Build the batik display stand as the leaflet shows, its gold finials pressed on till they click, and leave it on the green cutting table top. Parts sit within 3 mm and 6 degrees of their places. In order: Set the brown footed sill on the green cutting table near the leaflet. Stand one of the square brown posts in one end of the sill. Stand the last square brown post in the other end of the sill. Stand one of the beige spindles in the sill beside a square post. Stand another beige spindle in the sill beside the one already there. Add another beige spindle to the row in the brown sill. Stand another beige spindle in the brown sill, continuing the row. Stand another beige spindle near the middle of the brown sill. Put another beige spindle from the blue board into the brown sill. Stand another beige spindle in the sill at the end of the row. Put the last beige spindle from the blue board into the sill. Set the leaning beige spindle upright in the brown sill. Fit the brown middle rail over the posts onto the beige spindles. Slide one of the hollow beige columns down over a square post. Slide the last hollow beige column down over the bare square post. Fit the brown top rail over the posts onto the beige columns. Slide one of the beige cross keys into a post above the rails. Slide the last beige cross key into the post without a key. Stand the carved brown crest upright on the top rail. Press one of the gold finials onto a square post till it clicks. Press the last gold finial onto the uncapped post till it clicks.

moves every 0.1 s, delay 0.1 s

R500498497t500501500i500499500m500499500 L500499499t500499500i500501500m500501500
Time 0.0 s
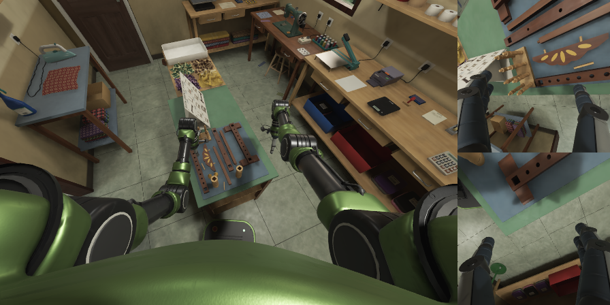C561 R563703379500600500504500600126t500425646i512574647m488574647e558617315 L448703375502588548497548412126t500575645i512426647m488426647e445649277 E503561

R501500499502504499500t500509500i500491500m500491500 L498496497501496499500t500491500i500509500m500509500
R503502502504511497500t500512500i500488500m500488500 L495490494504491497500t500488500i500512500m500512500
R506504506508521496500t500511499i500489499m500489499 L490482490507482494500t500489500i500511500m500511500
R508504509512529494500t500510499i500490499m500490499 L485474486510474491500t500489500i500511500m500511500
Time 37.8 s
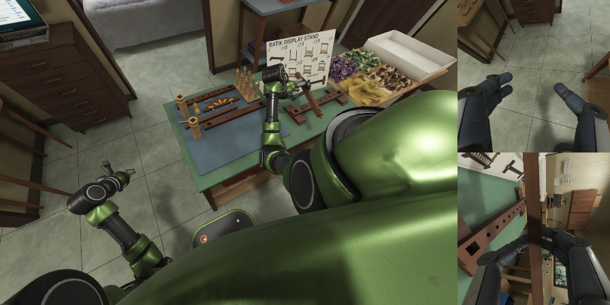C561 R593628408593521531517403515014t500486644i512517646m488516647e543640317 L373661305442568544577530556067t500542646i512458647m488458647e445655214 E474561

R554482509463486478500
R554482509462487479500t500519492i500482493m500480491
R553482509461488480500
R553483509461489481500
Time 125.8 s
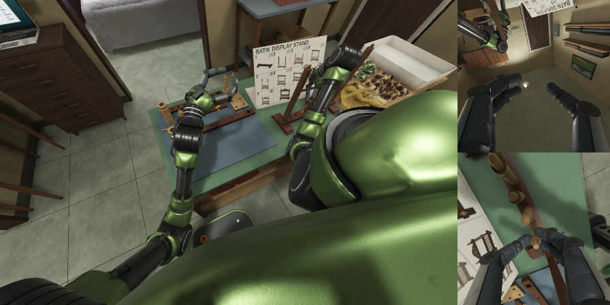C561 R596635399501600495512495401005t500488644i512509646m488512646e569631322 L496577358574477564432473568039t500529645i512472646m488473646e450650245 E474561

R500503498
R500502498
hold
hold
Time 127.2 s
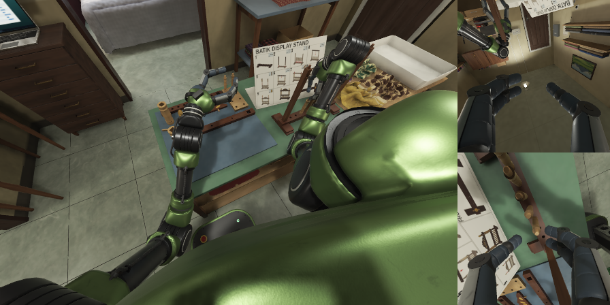C561 R595624399502600499513499401039t500471645i512527647m488528647e570628325 L496577358574477564432473568039t500529645i512472646m488473646e450650245 E474561

R470438526521488495500i500502500
R462439531523487496500
R454444531522487497500
R448449530521488498500
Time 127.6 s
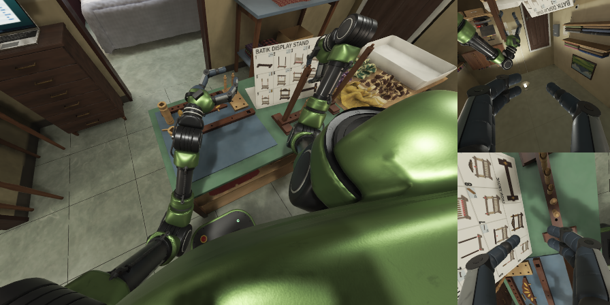C561 R586605408505597522527520406044t500469645i512530647m488530646e569623330 L496577358574477564432473568039t500529645i512472646m488473646e450650245 E474561

R440458525517489499500
R433467521513491500500
R427480518506491501500
R425493519500491502500
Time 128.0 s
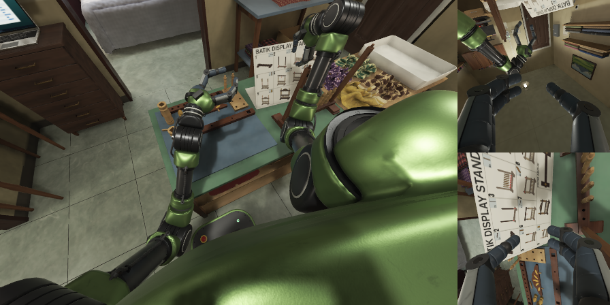C561 R566592417503592540538536415044t500469645i512530647m488530646e562620336 L496577358574477564432473568039t500529645i512472646m488473646e450650245 E474561

R425505521496490503500
R426513524493490503500
R428519526491490503500
R429523528489489502500
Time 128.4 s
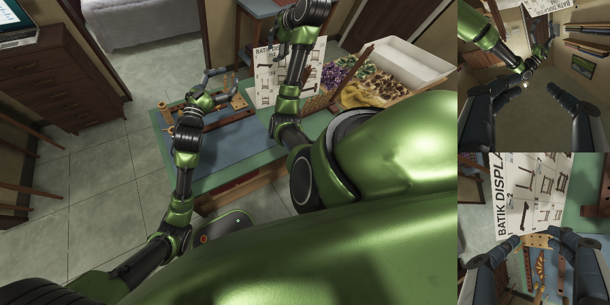C561 R542593424496593536546533418044t500469645i512530647m488530646e550618340 L496577358574477564432473568039t500529645i512472646m488473646e451650245 E474561

R433528531489489501500
R436532534489489500500
R441536538490489498500
R446539540490489497500
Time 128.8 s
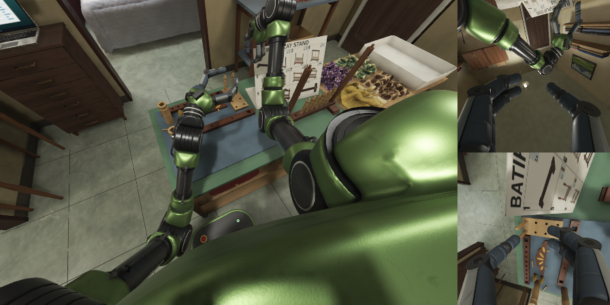C561 R520603435492597522556523420044t500469645i512530647m488530646e539612344 L496577358574477564432473568039t500529645i512472646m488473646e451650245 E474561

R454541539490488496500
R462541535490489495500
R472538527490489495500
R481534518491491494500
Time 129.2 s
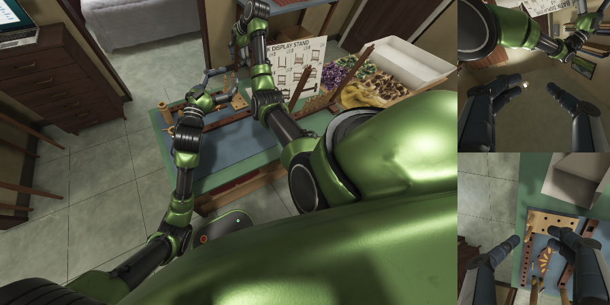C561 R505616447495599509567510426044t500469645i512530647m488530646e531600350 L496577357574477564432473568039t500529645i512472646m488473646e451650245 E474561

R490530509493493495500
R496525503496496496500
R499517500498498498500
R500508499
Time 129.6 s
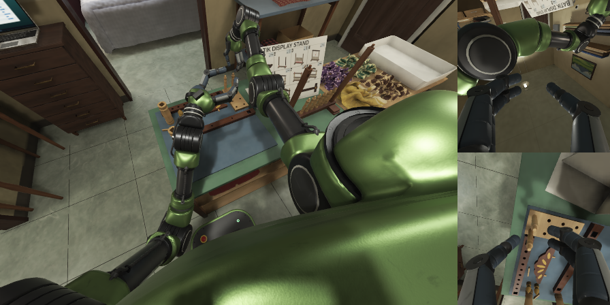C561 R502627451500600500572500431044t500469645i512530647m488530646e528588354 L496577357574477564432473568039t500529645i512472646m488473646e451650245 E474561

hold
hold
hold
R500504498t500505500i500494500m500495500
R500509497
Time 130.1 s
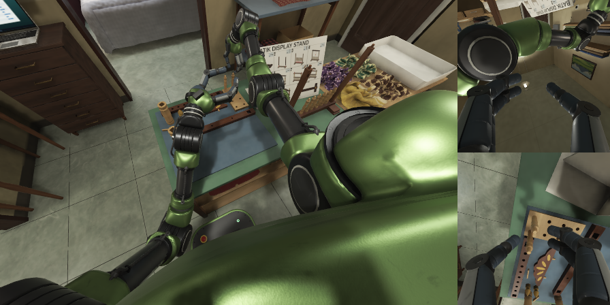C561 R502628451500600500573500431043t500469645i512530647m488530646e528588354 L496577357574477564432473568039t500529645i512472646m488473646e451650245 E474561

R500516497t500505500m500495500
R500519498501500500500t500505500i500494500m500495500
R500519498t500505500i500494500m500495500
R500518498t500505500i500494500m500495500
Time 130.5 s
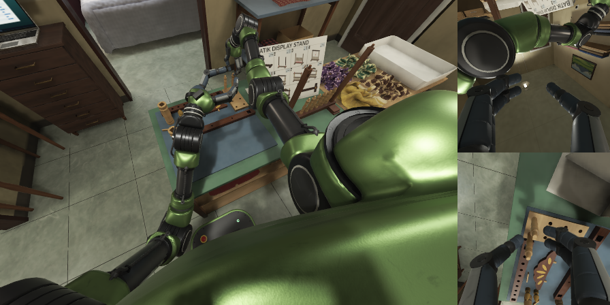C561 R502633451500600500573500431030t500476645i512522647m488523646e528590354 L496577357574477564432473568039t500529645i512472646m488473646e451650245 E474561

R500513498t500505500i500494500m500495500
R500509498t500505500i500494500m500495500
Rt500505500i500494500m500495500
Rt500505500i500494500m500495500
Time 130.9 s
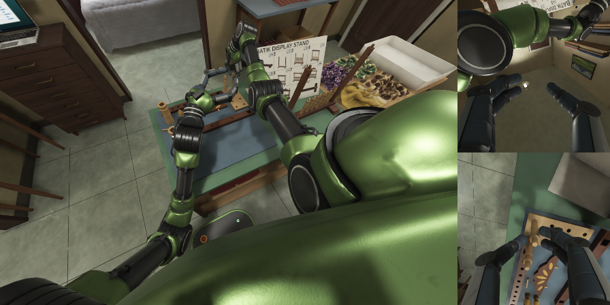C561 R502638451500600501573500431017t500482645i512515647m488518646e528592353 L496577357574477564432473568039t500529645i512472646m488473646e451650245 E474561

Rt500505500i500494500m500495500
Rt500505500i500494500m500495500
Rt500500501i500494500m500495500
Rt500503499i500497499m500498499
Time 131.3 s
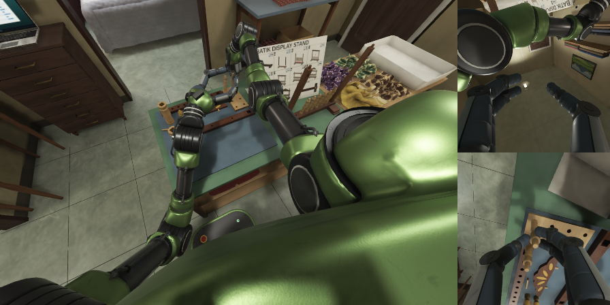C561 R502638451500600501573500431008t500486646i512510648m488513647e528592353 L496577357574477564432473568039t500529645i512472646m488473646e451650245 E474561

Rt500508496i500495497m500495498
Rt500514493i500492495m500492496
Rm500491496
Rt500512495i500492497m500489496
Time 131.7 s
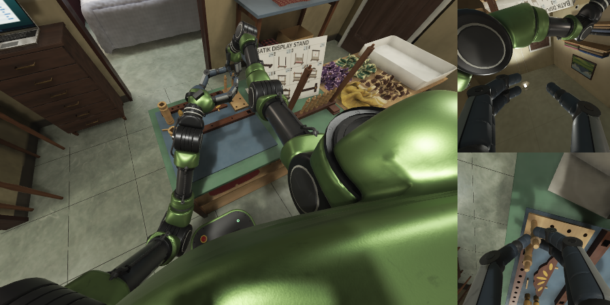C561 R502638451500600501573500431004t500488644i512507646m488513647e528592353 L496577357574477564432473568039t500529645i512472646m488473646e451650245 E474561

R500493498
R500484498i500494498
R500475498501500501500
R500470498503499503500
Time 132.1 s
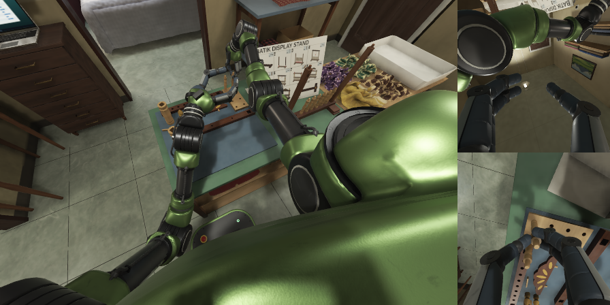C561 R502636451500600501573500431003t500489644i512506646m488513647e528592353 L496577357574477564432473568039t500529645i512472646m488473646e451650245 E474561

R502464496508499506500
R505458493513498510500i500495498m500487495
R511450485515499513500
R519443475514502516500
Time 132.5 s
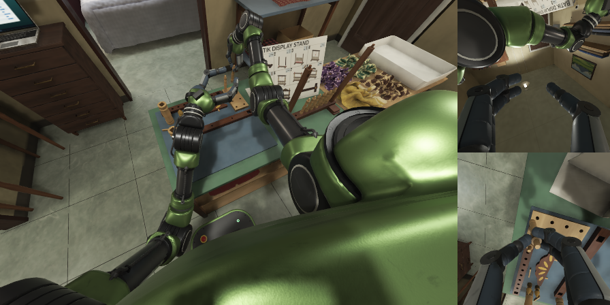C561 R503624450493599510573512433003t500489644i512506646m488513647e530596351 L496577357574477564432473568039t500529645i512472646m488473646e451650245 E474561

R528441464510506518500
R536444455505509518500
R543450450501511515500
R549457448499512510500
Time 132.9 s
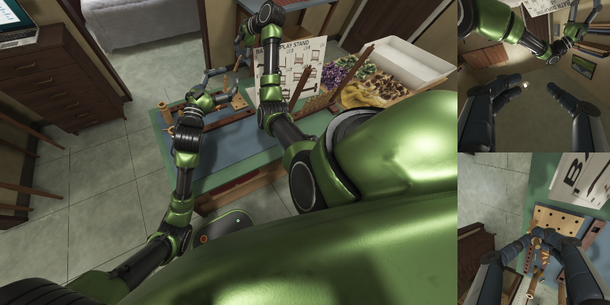C561 R511606440475594522564533431003t500489644i512506646m488513647e538609346 L496577357574477564432473569039t500529645i512472646m488473646e451650245 E474561

R554463449499514504500
R560468453501515499500
R566474459503517494500
R572480466506518491500
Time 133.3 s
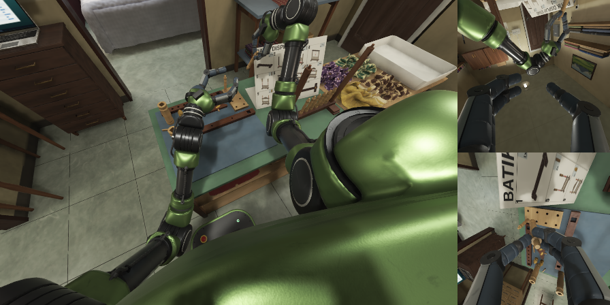C561 R529594424474593527551537422003t500489644i512506646m488513647e547615342 L496577358574477564432473568039t500529645i512472646m488473646e451650245 E474561

R576487474507518490500
R579494480506516491500t500510496i500496498m500486494
R579504485501514494500
R577515487495511497500
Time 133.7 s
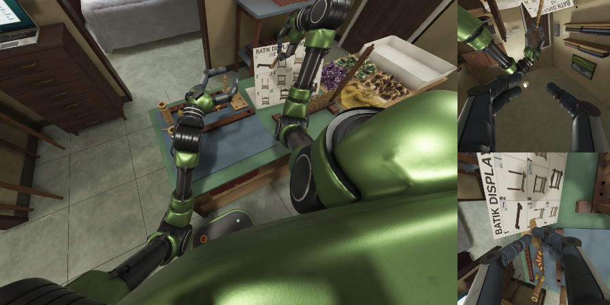C561 R554590417489592538539539416003t500489644i512506646m488513647e556619338 L496577358574477564432473568039t500529645i512472646m488473646e451650245 E474561

R571528483488509499500
R561540475481508501500
R548549465476510502500
R536555458474512502500
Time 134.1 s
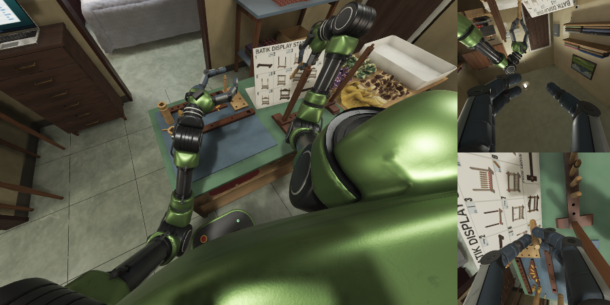C561 R577600411494596526530526408003t500489644i512506646m488513647e567620334 L496577358574477564432473568039t500529645i512472646m488473646e450650245 E474561

R527558457476513500500
R520560461479513497500
R515556470484511494500
R509547482490507494500
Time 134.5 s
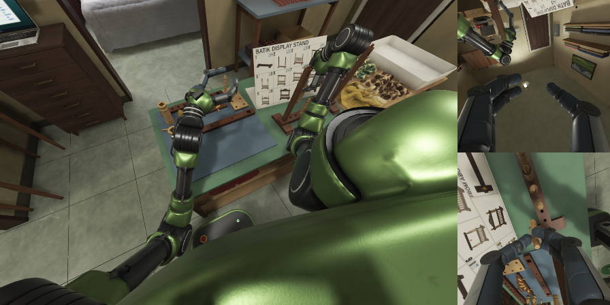C561 R587619398496600500516501401003t500489644i512506646m488513647e569626327 L496577358574477564432473568039t500529645i512472646m488473646e450650245 E474561

R504532491495504495500
hold
R500506498
hold
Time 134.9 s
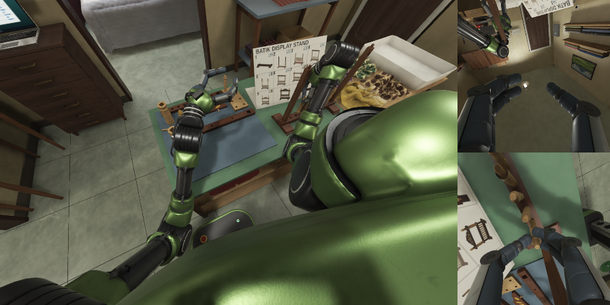C561 R588630394500600494511494401003t500489644i512506646m488513647e566632322 L496577358574477564432473568039t500529645i512472646m488473646e450650245 E474561

hold
Ri500497499m500485493
hold
R498500499
R497501498
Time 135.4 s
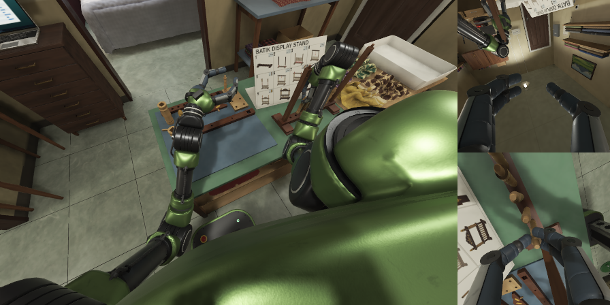C561 R589630394501600494511494401003t500489644i512506646m488513646e566632322 L496577358574477564432473568039t500529645i512472646m488473646e450650245 E474561

R497503498
R498504498
R499505498
R500506498
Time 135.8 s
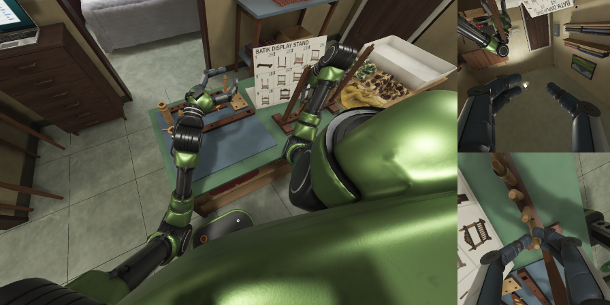C561 R588631394501600494511494401003t500489644i512506646m488513646e565633321 L496577358574477564432473568039t500529645i512472646m488473646e450650245 E474561

R500506499
R501505499500500501500
R501505500
R501505499500500502500
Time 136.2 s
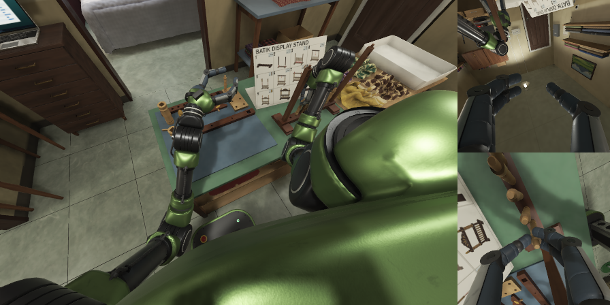C561 R588634394501600494511494401003t500489644i512506646m488513646e565634320 L496577358574477564432473568039t500529645i512472646m488473646e450650245 E474561

R501505499
R501504499
R501503499499500501500
R500501499
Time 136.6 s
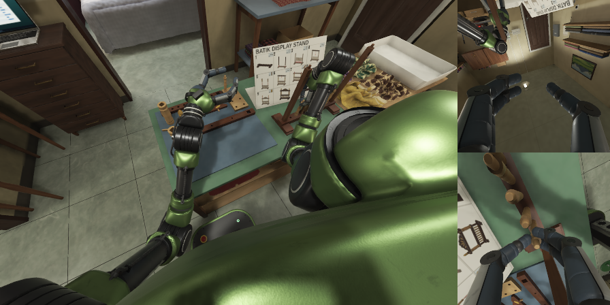C561 R588636394499600493511494401003t500489644i512506646m488513646e565634320 L496577358574477564432473568039t500529645i512472646m488473646e450650245 E474561

hold
hold
Rt500507497i500498500m500489495
R500498499t500503499i500499500m500496499
Rt500499500i500501500m500501500
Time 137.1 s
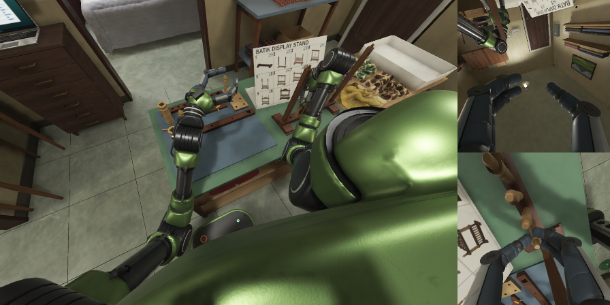C561 R589636395498600492511493401003t500489644i512506646m488513646e565634320 L496577358574477564432473568039t500529645i512472646m488473646e450650246 E474561

R500496499t500498500i500502500m500502500
R500487500t500497500i500504500m500503500
R500476500501500500500t500496500i500505500m500503500
R499463503503499500500t500488500i500519500m500512499
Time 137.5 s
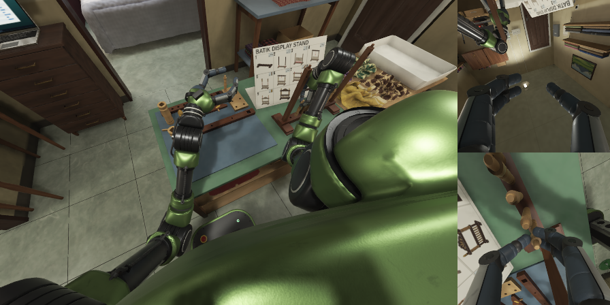C561 R589635395498600492511493401008t500486645i512508646m488516647e566633320 L496577358574477564432473568039t500529645i512472646m488473646e450650245 E474561

R498455506506499500500t500484501i500521501m500515500
R493448517513497501500m500511500
R487444529520496502500
R479444539525495503500t500497500
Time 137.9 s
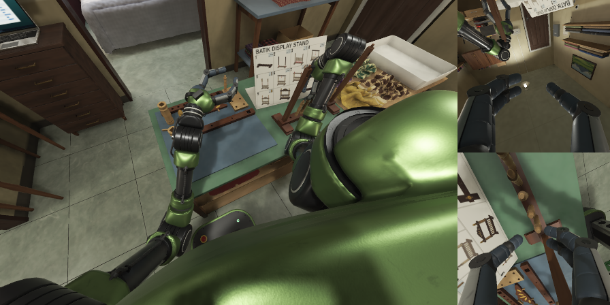C561 R588622397498600498513499401039t500472645i512527647m488529647e568628326 L496577358574477564432473568039t500529645i512472646m488473646e450650245 E474561

R471446543528496502500
R459452540530496500500
R447460533530496498500
R435475523527496495500
